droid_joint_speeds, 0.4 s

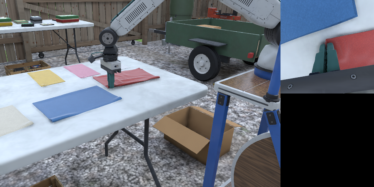R joints -48 55 77 0 48 -38, 725 504 754, 0 0 -100, 100 -7 0, 3. Camera -160 1045 1159, 71 -58 -40, -62 -78 2

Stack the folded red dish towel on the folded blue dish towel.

[-0.05, 0.00, -0.12, 0.03, 0.05, 0.00, 1.00]
